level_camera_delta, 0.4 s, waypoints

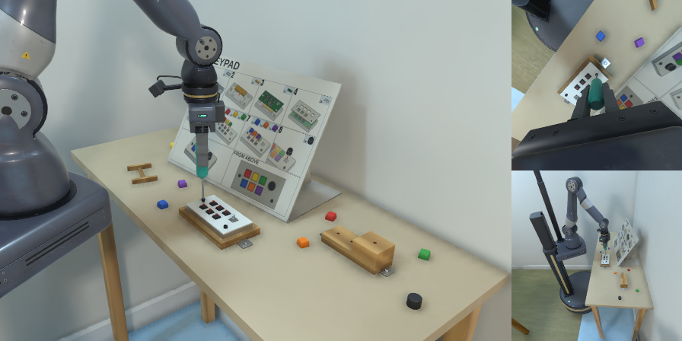R -103 379 857, -1 100 0, -16 0 99, 24. Camera 1308, 1 43 90, 100 -1 0

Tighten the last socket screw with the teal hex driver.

R500503499499581499477
